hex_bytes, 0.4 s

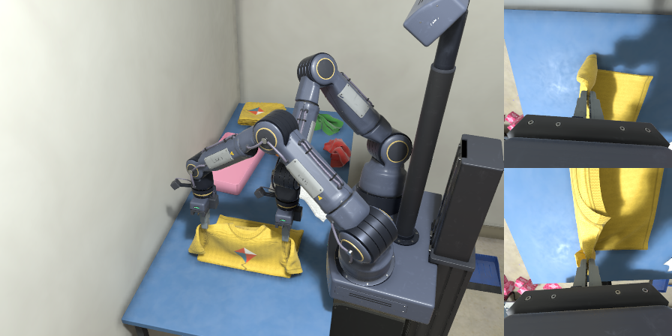R 73 1004 974, -2 100 -8, 27 9 96, 3. L -182 1008 1041, -3 100 -9, 26 9 96, 5. Base. Camera 1159, -2 60 80, 100 3 0

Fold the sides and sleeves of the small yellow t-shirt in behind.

7FF5BB7DC5948067F4FFF8005CD7DF5837F7803F03800800800
